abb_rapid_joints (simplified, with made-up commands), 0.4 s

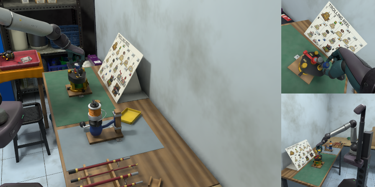R joints -80 14 -29 102 -16 32 36, 379 393 175, 0 0 -100, 88 48 0, 14, tips 16 26 125, 15 66 127, 6 45 69, -10 42 62, -21 40 56. Torso joints 575. Base. Camera 639 -1053 794, 5 88 -48, 100 -5 3
MoveAbsJ [-79.6,14.2,-28.5,102.1,-15.5,32.2,36.0], v10, fine, tool0;
g_MoveTo 14.2;
Set_thumb [16.5,26.4,124.6];
Set_index [15.2,66.2,126.6];
Set_middle [6.5,45.0,69.4];
Set_ring [-9.8,41.6,62.3];
Set_little [-21.2,40.1,56.4];
Set_torso [575.4];
Set_base [0.0,0.0,0.0];

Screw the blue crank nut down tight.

g_MoveTo 5.6;
Set_thumb [-0.6,32.8,124.0];
Set_index [31.2,59.2,126.0];
Set_middle [6.5,44.9,68.6];
Set_ring [-9.9,41.6,61.9];
Set_little [-21.2,40.2,56.0];
